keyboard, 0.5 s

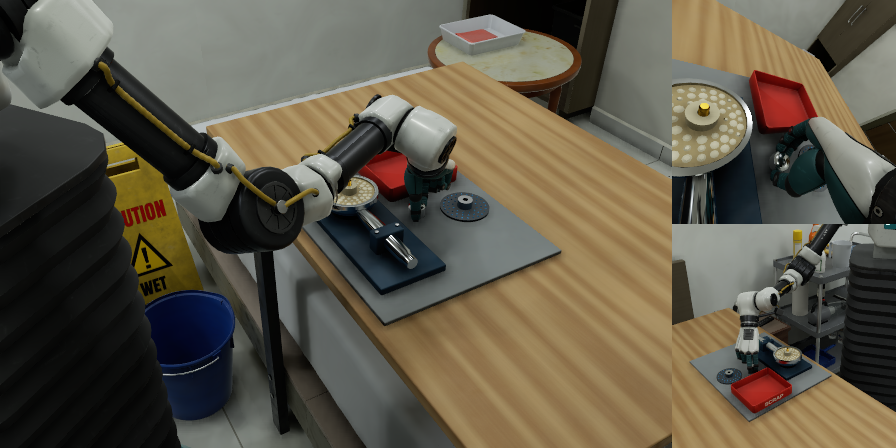R 130 672 950, 0 100 0, 21 0 98, 26, tips 15 26 124, 24 67 126, 6 66 126, -11 43 56, -22 42 51. Base. Camera 696, -1 60 80, 100 2 0

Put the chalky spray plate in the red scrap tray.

> a22 r78 e4 z19 thumb 0 -9 0 index 0 8 0 middle 0 10 0 ring 1 -3 5 little 0 -2 5
